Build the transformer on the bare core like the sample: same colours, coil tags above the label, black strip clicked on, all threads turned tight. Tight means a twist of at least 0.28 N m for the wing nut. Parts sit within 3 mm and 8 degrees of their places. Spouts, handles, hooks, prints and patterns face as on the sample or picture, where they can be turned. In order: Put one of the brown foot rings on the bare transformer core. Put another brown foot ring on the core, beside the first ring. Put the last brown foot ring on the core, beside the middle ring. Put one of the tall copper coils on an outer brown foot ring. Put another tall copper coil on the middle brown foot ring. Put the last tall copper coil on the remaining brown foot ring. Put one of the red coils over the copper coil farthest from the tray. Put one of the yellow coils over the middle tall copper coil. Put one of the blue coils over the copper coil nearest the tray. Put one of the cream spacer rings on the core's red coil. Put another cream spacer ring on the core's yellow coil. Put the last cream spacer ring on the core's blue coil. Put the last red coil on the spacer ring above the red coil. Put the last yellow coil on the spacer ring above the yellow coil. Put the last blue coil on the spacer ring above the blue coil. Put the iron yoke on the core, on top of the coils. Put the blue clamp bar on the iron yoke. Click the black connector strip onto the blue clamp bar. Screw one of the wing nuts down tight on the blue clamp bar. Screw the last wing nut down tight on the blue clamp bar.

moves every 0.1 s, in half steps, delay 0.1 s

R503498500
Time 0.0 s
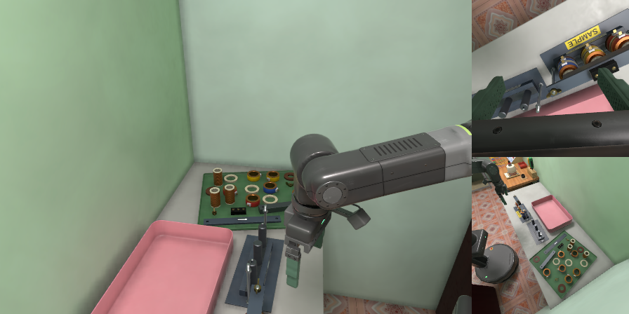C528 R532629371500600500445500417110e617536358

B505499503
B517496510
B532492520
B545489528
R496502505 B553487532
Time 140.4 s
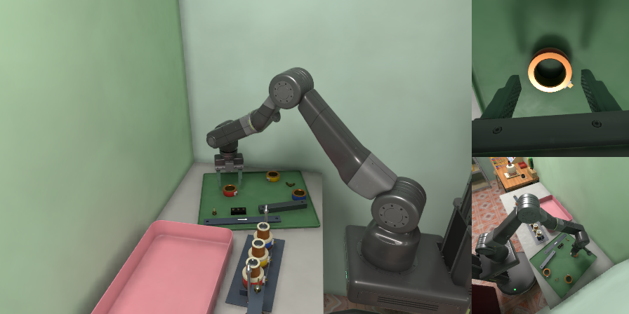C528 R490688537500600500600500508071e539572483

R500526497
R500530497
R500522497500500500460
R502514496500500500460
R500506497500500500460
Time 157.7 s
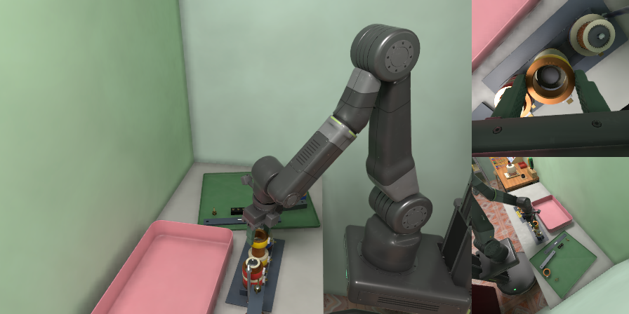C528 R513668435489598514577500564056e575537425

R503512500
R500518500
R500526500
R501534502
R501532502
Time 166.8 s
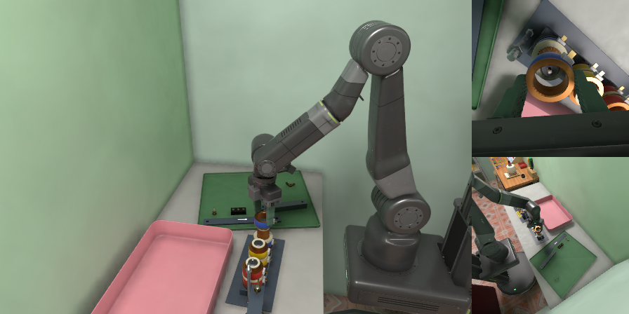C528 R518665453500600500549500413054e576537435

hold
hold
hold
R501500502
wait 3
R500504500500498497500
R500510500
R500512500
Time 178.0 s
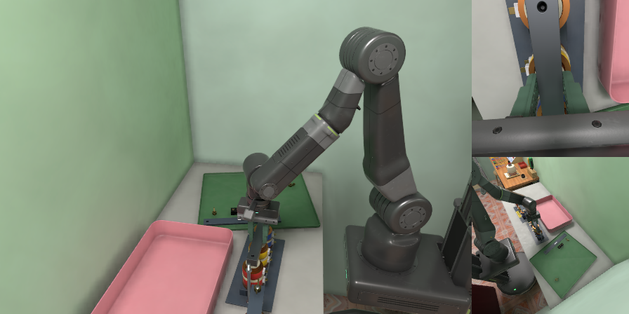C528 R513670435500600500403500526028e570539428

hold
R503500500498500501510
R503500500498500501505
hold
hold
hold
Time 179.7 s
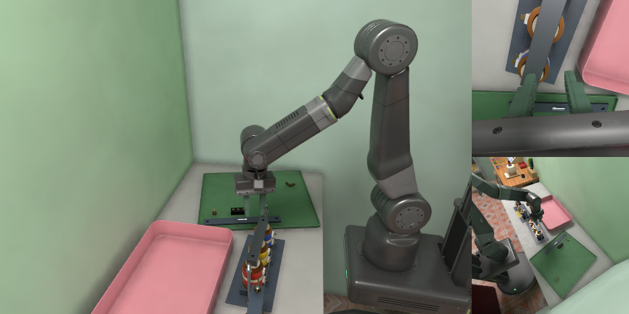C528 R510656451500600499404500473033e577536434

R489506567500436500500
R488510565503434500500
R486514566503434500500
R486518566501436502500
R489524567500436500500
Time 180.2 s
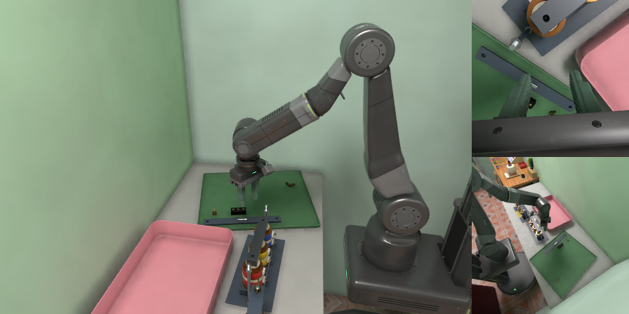C528 R506660469500600499435499424045e569539441

R489528567500436500500
R489536567500436500500
R488546565501436502500
R489562560503440500500
R490574551503448500500
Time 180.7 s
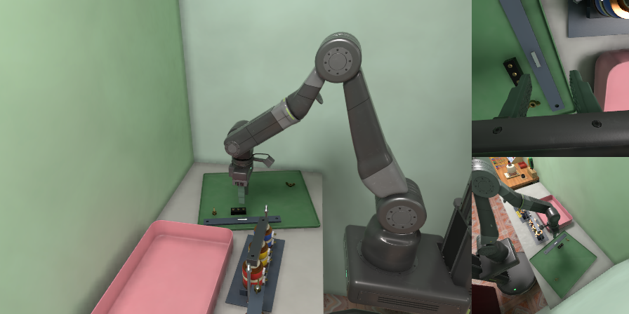C528 R503669485500600499482499402045e560544449

R496570532500466500500
R499554516500484500500
R502528503
R502508499
hold
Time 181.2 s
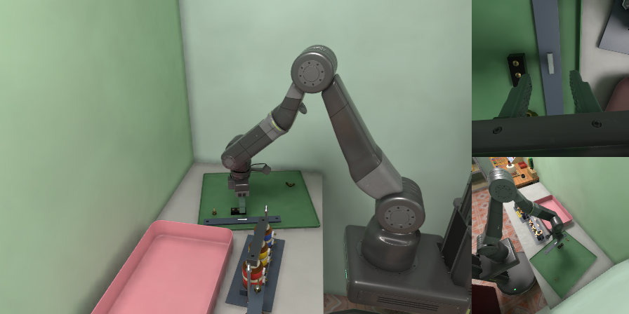C528 R502683491501600499504499400045e548553457

hold
hold
hold
R500498497
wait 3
R502512499501500502500
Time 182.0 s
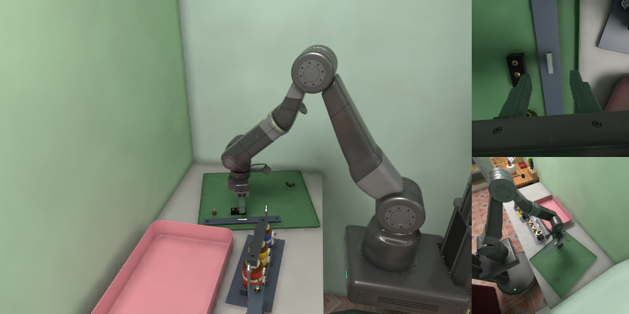C528 R502683491501600499504499400045e548553456

R502524499
R502536499
R502540499
R502542499
R502540499
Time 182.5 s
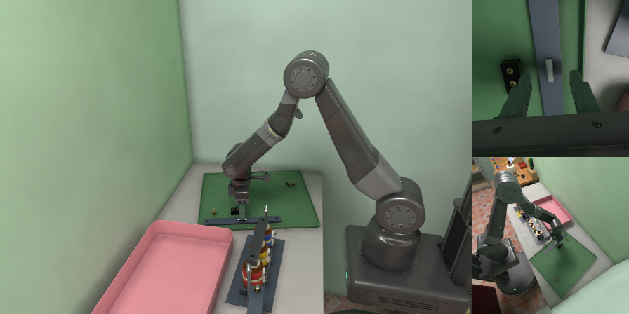C528 R501692491500600500504500400045e543557458

R503532500
R502522499500500500460
R502510499500500500460
R502504499501500502460
R502502499
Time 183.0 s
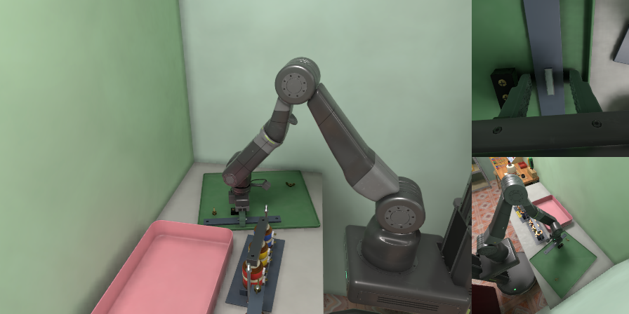C528 R502698491500600500504500400045e539561460

R502500499
R502500499500500500490
R502500499500500500490
R502500499500500500490
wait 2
R502472499
R502444499
R500414500
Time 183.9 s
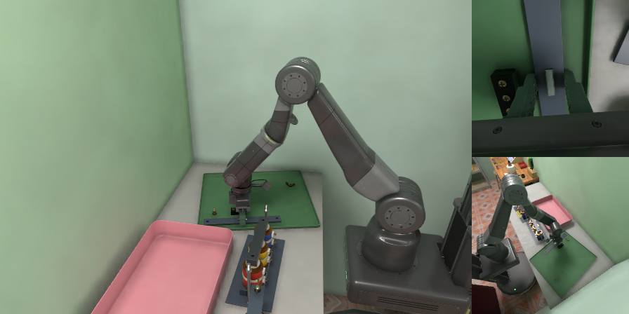C528 R502695491500600500504500400032e542557458

R500396497500502500500
R501388492500508500500
R504390482500516500500
R508398467500530500500
R511406453500544500500
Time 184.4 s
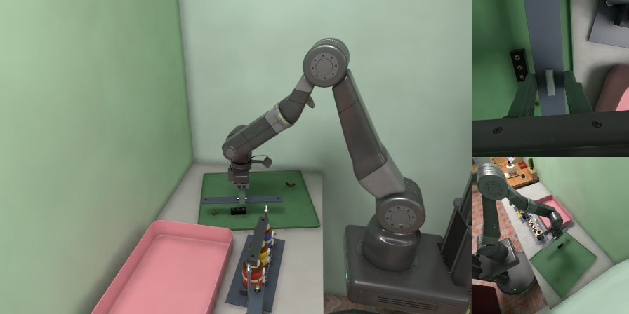C528 R502671489500600500498500400032e556547452

R513422442500552500500
R512436437500558500500
R514452436500560500500
R515464435500560500500
R515474435498560501500
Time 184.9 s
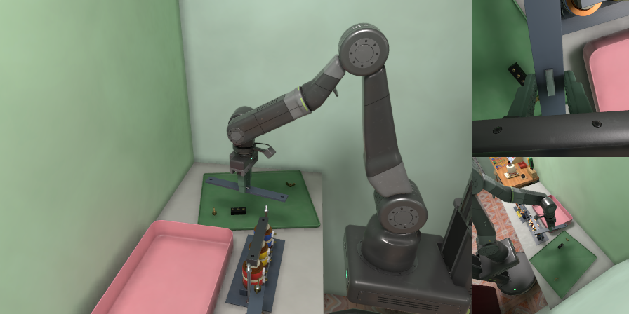C528 R505652473501600501446501416032e574538441

R515480435498560501500
R515486435500560500500
R515490435500560500500
R514496436500562500500
R514500436500562500500
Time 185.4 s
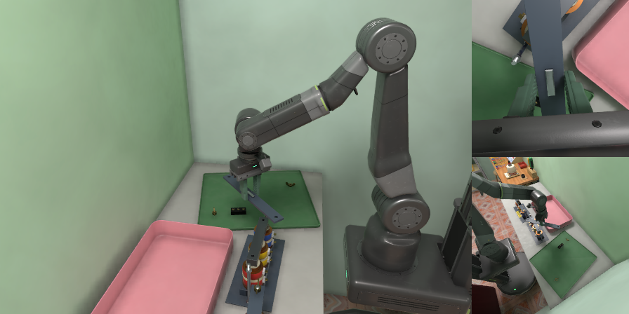C528 R509648456500600500409501458032e581535435

R515508435500560500500
R515514435498560501500
R515524438498558501500
R512532445500554500500
R509538461500538500500
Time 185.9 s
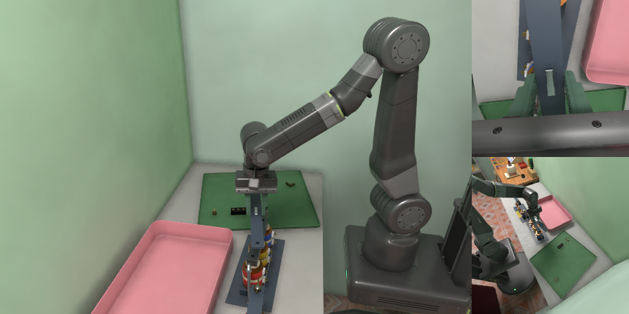C528 R512653439500600500401500512032e582535430

R506538481500520500500
R504524495
hold
hold
hold
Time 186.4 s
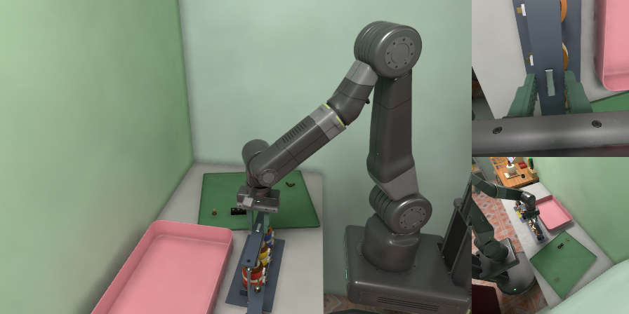C528 R513660435501600500403501526032e578536429

hold
hold
R501496502
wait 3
R501500502
R501504502498500501500
R503506500
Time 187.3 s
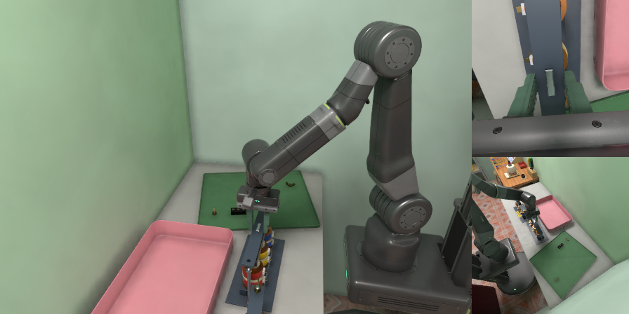C528 R513661435501600500403500526032e578536429

R503506500
R502508499
R500512500
R501516502
R503516500
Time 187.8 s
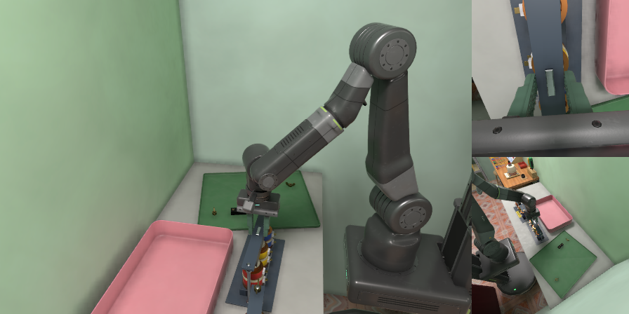C528 R513665435500600500403500526032e574537429

R503508500
hold
hold
R503500500500500500510
R503500500500500500505
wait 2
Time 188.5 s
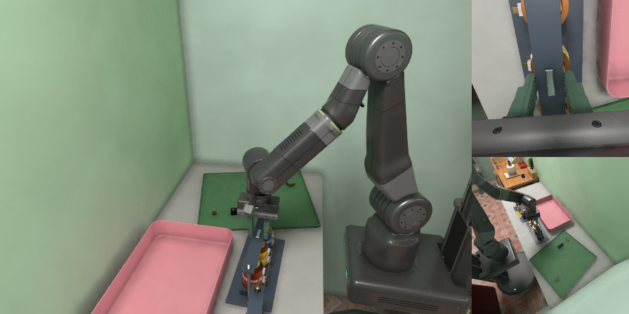C528 R513666435500600500403500526037e573538428

hold
hold
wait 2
R500472500
R499446508500496500500
R494442533500474500500
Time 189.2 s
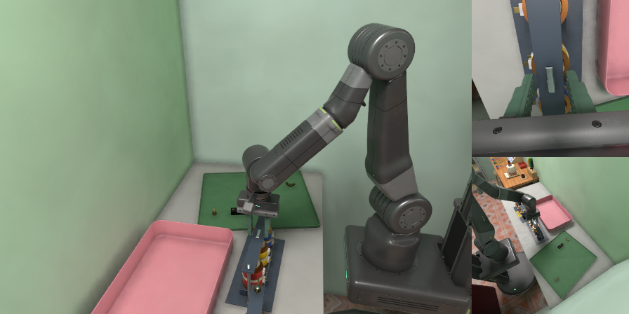C528 R513661435500600500403500525037e577536429

R488458563500452500500
R484480578500440500500
R482498582500438500500
R482510582500436500500
R483518583500436500500
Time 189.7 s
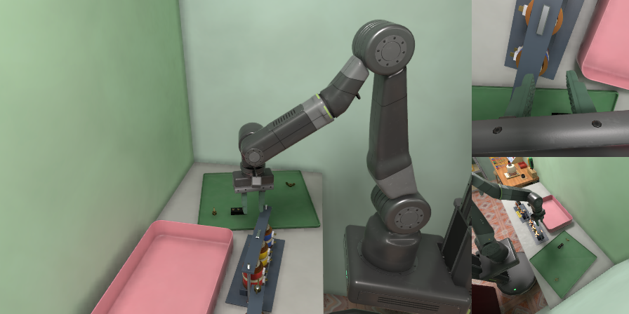C528 R509657455500600499404500474037e575537436

R485522582501436502500
R485526582501436502500
R485530582500436500500
R485534582502436499500
R482538582503436500500
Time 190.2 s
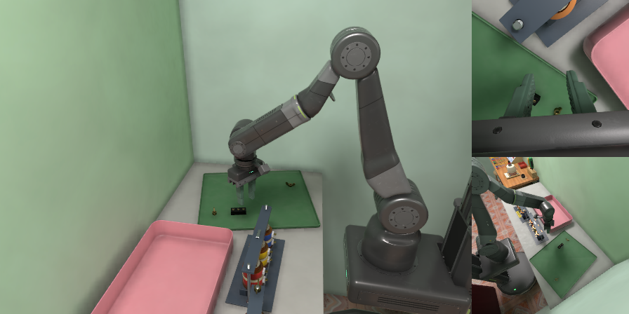C528 R504664477501600499434500424037e563542445

R482542582501436502500
R485550582500436500500
R485558579500436500500
R485568572501442502500
R490574561501450502500
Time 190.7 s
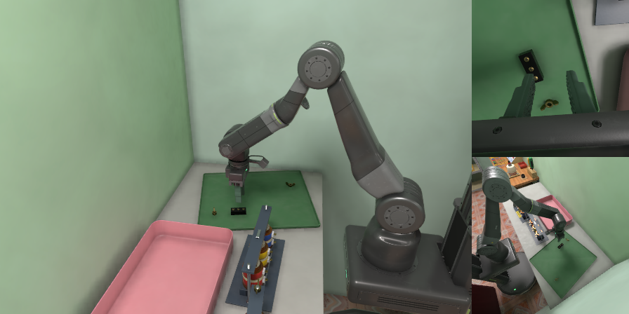C528 R500677496501600499481499402037e552550456

R493566539501468502500
R497552517501484502500
R501528504
hold
hold
